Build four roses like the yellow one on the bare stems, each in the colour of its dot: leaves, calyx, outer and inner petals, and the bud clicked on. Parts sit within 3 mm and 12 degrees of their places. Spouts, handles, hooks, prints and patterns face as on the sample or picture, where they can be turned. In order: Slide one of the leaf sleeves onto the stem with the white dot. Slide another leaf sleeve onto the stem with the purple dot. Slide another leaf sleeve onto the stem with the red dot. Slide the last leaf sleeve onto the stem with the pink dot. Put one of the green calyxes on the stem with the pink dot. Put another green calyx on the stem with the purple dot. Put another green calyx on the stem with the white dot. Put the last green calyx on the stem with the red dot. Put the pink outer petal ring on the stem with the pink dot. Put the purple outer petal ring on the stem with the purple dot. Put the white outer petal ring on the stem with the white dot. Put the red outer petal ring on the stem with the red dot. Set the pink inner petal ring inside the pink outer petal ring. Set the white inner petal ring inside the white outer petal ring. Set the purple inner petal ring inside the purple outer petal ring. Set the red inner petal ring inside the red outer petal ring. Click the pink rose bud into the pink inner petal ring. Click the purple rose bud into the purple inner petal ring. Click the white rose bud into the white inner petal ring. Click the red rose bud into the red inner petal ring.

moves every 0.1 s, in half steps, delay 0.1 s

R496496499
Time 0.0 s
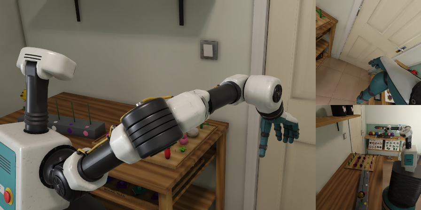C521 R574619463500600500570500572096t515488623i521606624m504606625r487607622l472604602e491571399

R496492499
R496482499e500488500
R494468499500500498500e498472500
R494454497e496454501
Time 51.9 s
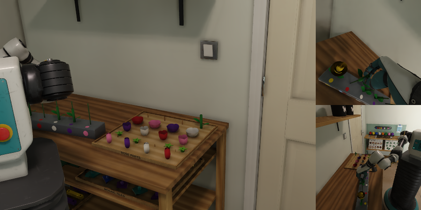C521 R352618634500600500541500591003t515537625i524555626m506556625r490541561l478540555e374593541

R499508496
R499508496
R499496496
hold
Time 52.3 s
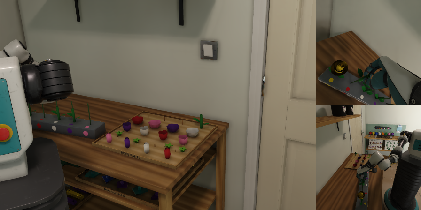C521 R352619634500600501541500591003t515537625i524555626m506556625r490541561l478540555e374595541

R498496498
hold
hold
hold
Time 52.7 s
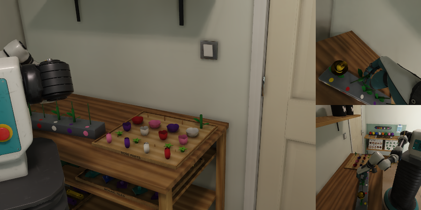C521 R352619634500600500541500591003t515537625i524555626m506556625r490541561l478540555e374594541

R501490496
R498484498
R498482498
R498484498
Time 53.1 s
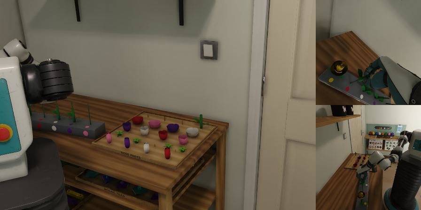C521 R352618634500600500541500591003t515537625i524555626m506556625r490541561l478540555e374594541

hold
hold
hold
hold
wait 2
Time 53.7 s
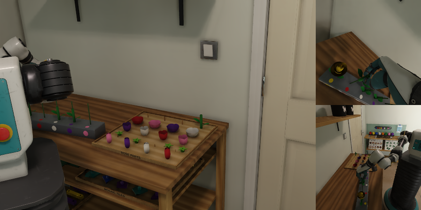C521 R352617634500600500541500591003t515537625i524555626m506556625r490541561l478540555e373593541

Rt499505498m500498499
hold
hold
R499498496
R496500497
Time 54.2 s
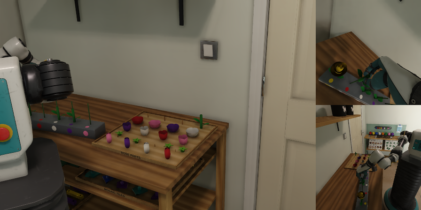C521 R352617634500600500541500591003t514537624i524555626m506556625r490541561l478540555e373593541

R496504497
R496504497
R499506496
R499506496
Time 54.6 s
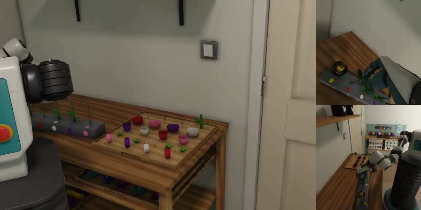C521 R351618634500600500541500591003t514537624i524555626m506556625r490541561l478540555e373593541

R498506498
R498506498
R501506496
R501510496
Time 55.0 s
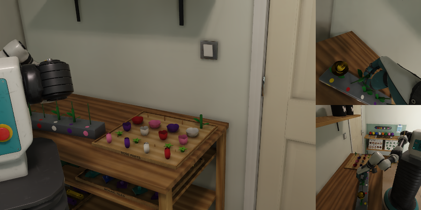C521 R351619634500600500541500591003t514537624i524555626m506556625r490541561l478540555e373594541

R498496498
hold
Rt501505499i499497499
hold
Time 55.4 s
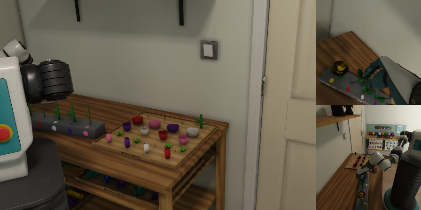C521 R351620634500600500541500591003t514537624i524555626m506556625r490541561l478540555e374594541

hold
hold
R501488496
R501482496
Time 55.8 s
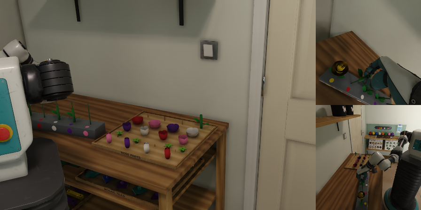C521 R351619634500600500541500591003t514537625i523555626m506556625r490541561l478540555e373594541

R499480496
R499484496
R499488496
hold
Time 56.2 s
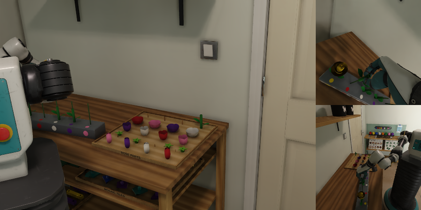C521 R351617634500600500541500591003t514537625i523555626m506556625r490541561l478540555e373593541

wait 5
R498498498
R498502500
R500502500
R500502498
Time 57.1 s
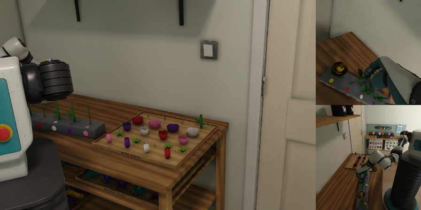C521 R351617634500600500541500591003t514537625i523555626m506556625r490541561l478540555e373592541

hold
hold
hold
hold
hold
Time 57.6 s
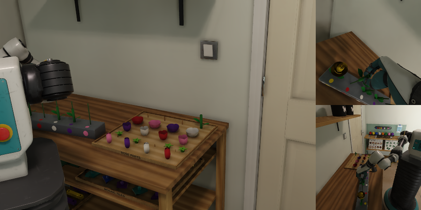C521 R351617634500600500541500591003t514537625i523555626m506556625r490541561l478540555e373593541

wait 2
R498498498
R498502498
R499504496
R499506496
R499506496
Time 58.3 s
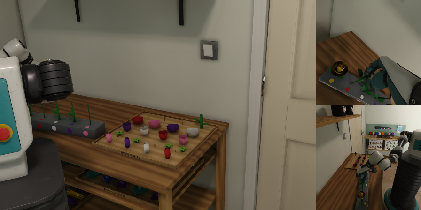C521 R351619634500600500541500591003t514537625i523555626m506556625r490541561l478540555e374593541

R499508496
R499508496
R498508498
R500506498
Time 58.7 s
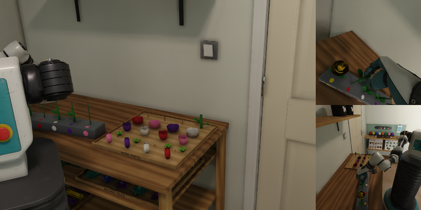C521 R351621634500600500541500591003t514537625i523555626m506556625r490541561l478540555e374594541

hold
hold
R499496496
hold
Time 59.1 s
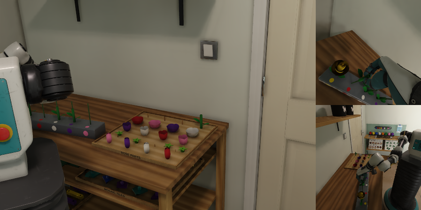C521 R351622634500600500541500591003t514537625i523555626m506556625r490541561l478540555e374595541

R499498496
R499510496
R497522495500498500500
R497532495500494500500
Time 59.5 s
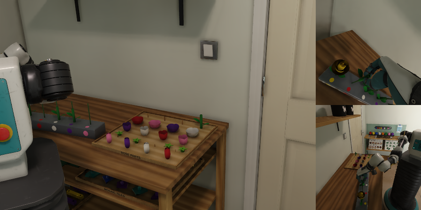C521 R351623634500600500541500591003t514537625i523555626m506556625r490541561l478540555e374595540

R497534495500488500500
R497538495500482500500
R499536496500476500500
R499538496500474500500
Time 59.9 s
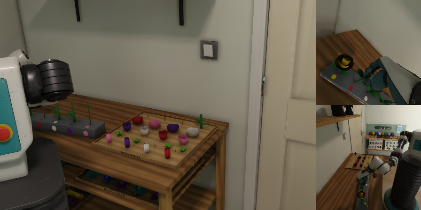C521 R351632634500600500529500596003t514537625i523555626m506556625r490541561l478540555e375602538

R496538497500476500500
R496536497502476500500
R496536497502476500500
R497536495500482500500
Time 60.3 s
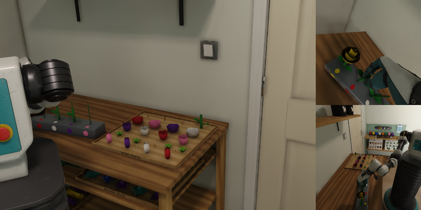C521 R351639634500600500515500599003t514537625i523555625m506556625r490541561l478540555e377606537

R496532497500488500500
R496524497
R496514497
R496504497500500500500
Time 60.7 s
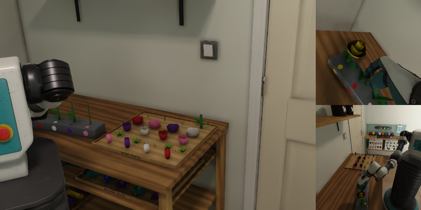C521 R351646634500600500507500600003t514537625i523554625m506556625r490541561l478540555e379610536

Rt503505499m500498500
hold
hold
R496500497t501503499i500499499m500499499
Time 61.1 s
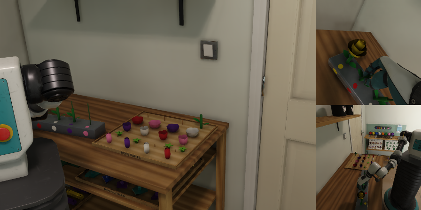C521 R351646634500600500507500600003t514537625i523554625m506556626r490541561l478540555e379610536

R496502497t499500500i500499500m500500499
R497504495t500498500i500502500m500503500
R499506496t500496500i500505500m500505500
Rt501490499i500512500m500510500r500500501l500500501
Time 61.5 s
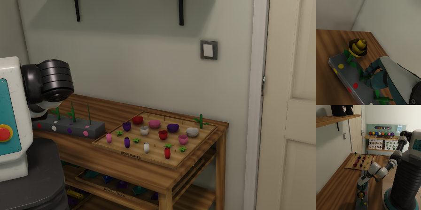C521 R351647633500600500507500600006t514535625i523555625m506559626r490541561l478540555e379610536

R500496498m500510499r500500502l500500502
R500478498t501494500m500505500
R500458498r500500502l500500502
R498432498r500500502
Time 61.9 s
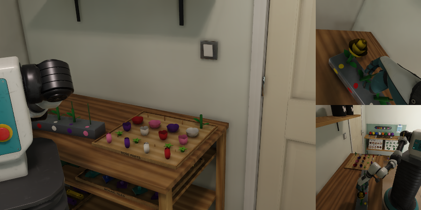C521 R351646634500600500507500600026t515526624i523566625m506568625r490541563l478540557e379610535

R501414496t500501500r500500502
R505412497r500500502
R513424494500502500500l501499501
R534448491500504500500
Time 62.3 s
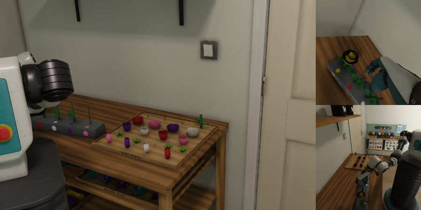C521 R351630633500600500507500600025t515527625i523566625m506567625r490540565l478540558e378606537

R559470489500508500500
R588488484500512500500l500499501
R609496479500514500500
R628498476500518500500
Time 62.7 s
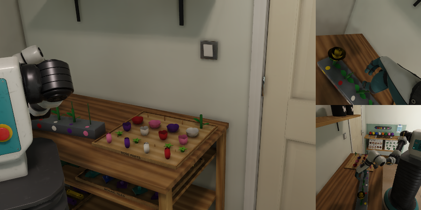C521 R365625631500600500514500599025t515527625i523566625m506567625r490540566l479539559e381610538

R636498476498522498500
R640498474498524498500
R638500476500524500500
R636502476500526500500
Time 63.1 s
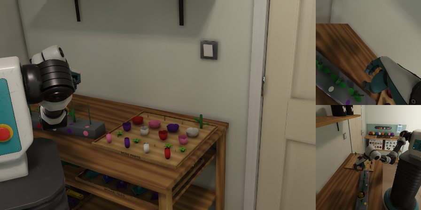C521 R393626627500600500528500596025t515527625i523566625m506567625r490540566l478539560e396620538

R638504476498528500500
R638508474498530498500
R638510474500530498500
R636512476500530500500
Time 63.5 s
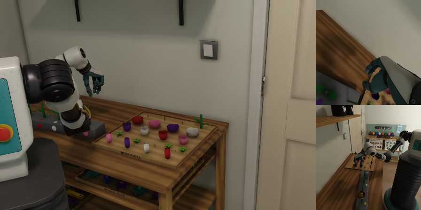C521 R421628623500600500546500589025t515527625i523566625m506567625r490540566l478539560e416626537

R636512476500530500500
R636512476500530500500
R636512476500530498500
R638512474500532498500
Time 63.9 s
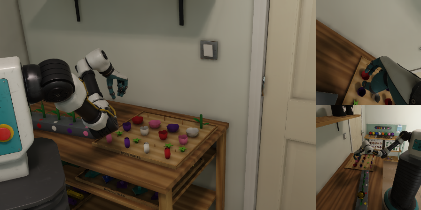C521 R452632618500600500566500575025t515527625i523566625m506567625r490540566l478539560e448626532

R636512476500532500500
R636512476500530500500
R636512476500528500500
R636512476500528498500
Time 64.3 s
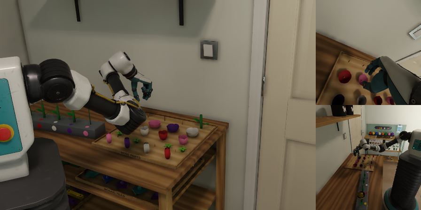C521 R477635614500600500579500561025t515527625i523566625m506567625r490540566l478539560e467620526

R638510476500528498500
R636512476500524500500
R636512476500524500500
R632510475500522500500
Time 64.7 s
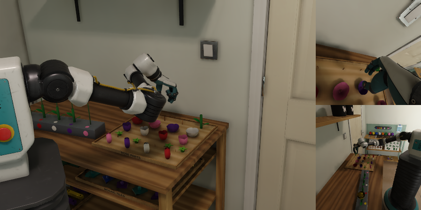C521 R505638610500600499589501546025t515527625i523566625m506567625r490540566l478539560e485605518

R630510477500520498500
R615510478500516498500
R596514481500512498500
R571520485500508498500
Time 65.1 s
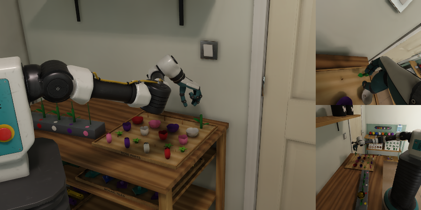C521 R533641606499600500594501533025t515527625i523566625m506567625r490540566l478539560e489597517

R546528489500506498500
R521528493
R505522495
hold
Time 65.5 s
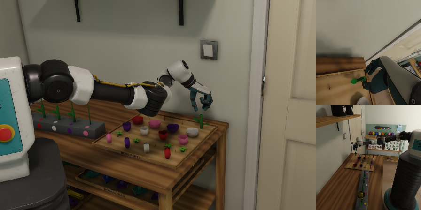C521 R540646605500600500595500530025t515527625i523566625m506567625r490540566l478539560e486600520

hold
R496496497
hold
hold
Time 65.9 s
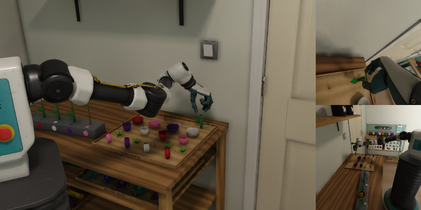C521 R540647605500600500595500530025t515527625i523566625m506567625r490540566l478539560e485601520

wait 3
R497494495
hold
hold
R497496495
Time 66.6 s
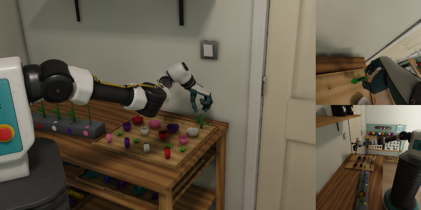C521 R540647605500600500595500530025t515527625i523566625m506567625r490540566l478539560e485601520

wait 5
R497510495
R497524495
R497532495
R499530496
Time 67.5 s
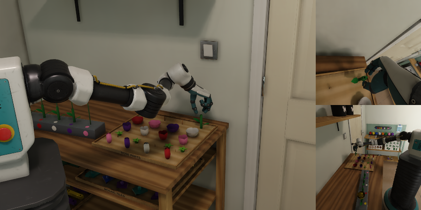C521 R540650604500600500595500530025t515527625i523566625m506567625r490540566l478539560e485603520

R499522496
R497514495
hold
hold
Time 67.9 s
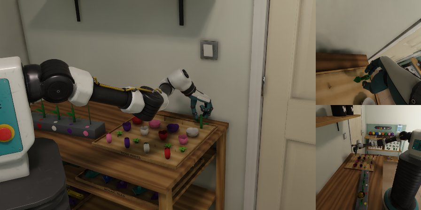C521 R540656604500600500595500530025t515527625i523566625m506567625r490540566l478539560e482605521

hold
Rt500506500i500495500m501495500
hold
Rt500506500i500495500m500495500
Rt500505500i500495500m500495500
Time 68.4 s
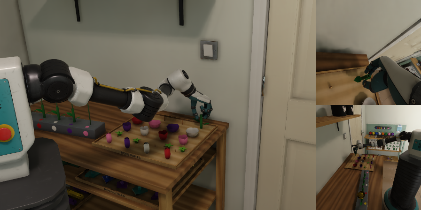C521 R540656604500600500595500530017t515531625i523563626m507563625r490540566l478539560e482606521

Rt500505500i500495500m500495500
Rt500505500i500495500m500495500
Rt500505500i500494500m500494500
Rt500500499i500494500m500499500
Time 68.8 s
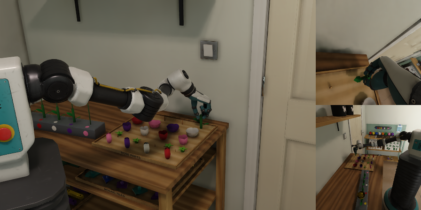C521 R540656604500600500595500530007t515536625i523558626m507558626r490540566l478539560e482606521

Rt500505498i500498499m500498499l501500499
Rt501507498m500498498r500500498l501501498
R496494497t501508498i500500499m500497498r500500497l501500497
R496482497i499498499
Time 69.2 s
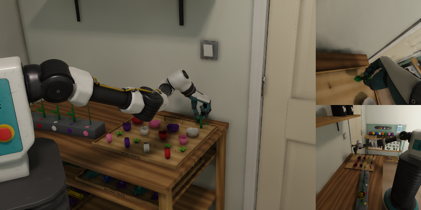C521 R540656604500600500595500530004t515537625i524555626m507557626r490540565l479539559e482606521

R496466497i499496499r500500497l500500498
R497442495
R490430496
R474432500500498500500
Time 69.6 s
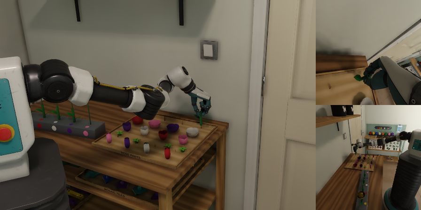C521 R540650605500600500595500530003t516538624i524556626m507557625r490540562l479539556e485603520

R451446502500496500500
R424460508500494500500
R405468511500494500500t499505499i499497499r500501499l500501499
R392474515500492502500
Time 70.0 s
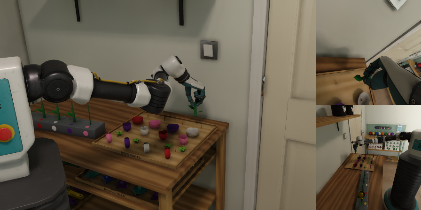C521 R531640606501600500595499532003t516538625i524556626m507557625r490540562l479539556e490597517

R390476514500490502500
R388476516500488502500
R388474516500488500500
R388474516500488500500
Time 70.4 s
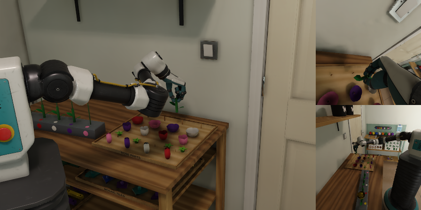C521 R510635609500600500592500539004t515538625i524556626m507557625r490541561l478540555e487602518

R388474516500488500500
R388474518500486502500
R390474518500486502500
R390476516500486500500
